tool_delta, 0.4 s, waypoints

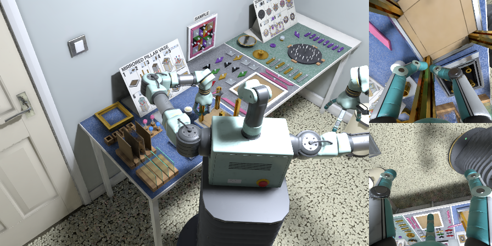R 702 1074 1040, 0 100 0, -100 0 5, 142, tips 0 -82 147, 71 41 147, -71 41 147. L 107 1262 1259, 0 100 0, 72 0 -69, 10, tips 0 6 145, 15 -7 146, -16 -8 145. Base. Camera 1329, 0 73 68, 100 -1 0

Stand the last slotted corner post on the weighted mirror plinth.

R500500500t500500500m500500500 L500500501500500500505t500504500i503499500m497499500 B500500500
